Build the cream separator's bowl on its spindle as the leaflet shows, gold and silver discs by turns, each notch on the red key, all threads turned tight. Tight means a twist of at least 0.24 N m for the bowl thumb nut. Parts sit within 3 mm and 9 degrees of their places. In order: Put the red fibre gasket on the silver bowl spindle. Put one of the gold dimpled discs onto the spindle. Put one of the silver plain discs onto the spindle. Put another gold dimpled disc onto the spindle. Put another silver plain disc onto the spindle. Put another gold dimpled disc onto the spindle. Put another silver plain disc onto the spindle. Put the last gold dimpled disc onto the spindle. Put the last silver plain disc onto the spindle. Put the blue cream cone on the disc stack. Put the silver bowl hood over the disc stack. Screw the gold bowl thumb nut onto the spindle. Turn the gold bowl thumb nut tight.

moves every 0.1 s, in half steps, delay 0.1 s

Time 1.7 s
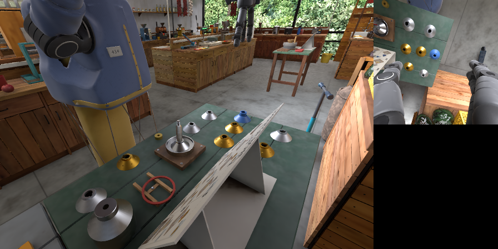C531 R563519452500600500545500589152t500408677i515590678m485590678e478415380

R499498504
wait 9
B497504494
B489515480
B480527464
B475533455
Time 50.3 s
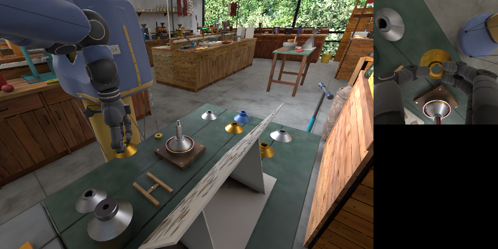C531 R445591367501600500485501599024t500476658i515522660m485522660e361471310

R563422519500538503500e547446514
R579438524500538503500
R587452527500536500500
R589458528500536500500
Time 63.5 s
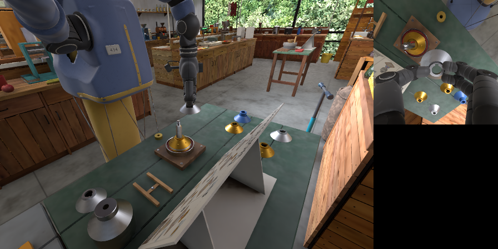C531 R503569399501600501510499600024t500477658i515523660m485523660e428449333

R460474423498572503500e421480476
R464490431499566502500e432480485
R474520451499554502500e458510479
R482546470499538502500e487534478
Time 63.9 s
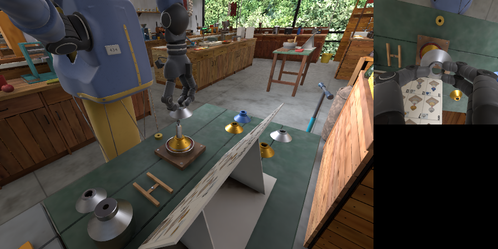C531 R495566383501600501558499581024t500477658i515523660m485523660e410445327

R494554488497520500500e506538485
R498546499e510530490
R498532506
R498518506500500500500
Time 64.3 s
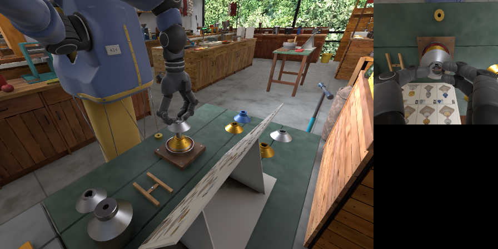C531 R493577380500600500569500573024t500477658i515523660m485523660e410452324

R498508503
hold
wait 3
R500498503
R500500503
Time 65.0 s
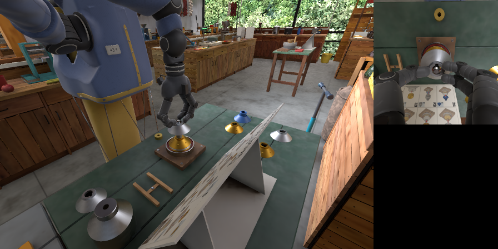C531 R493579380500600500569500573024t500477658i515523660m485523660e411454323

R499504502
R499506502
R499508502
R500508503
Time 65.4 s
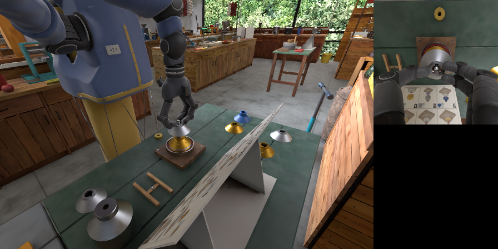C531 R493581380500600500569500573024t500477658i515523660m485523660e411455323

R500508503
R500508503
R499508504
R500508503
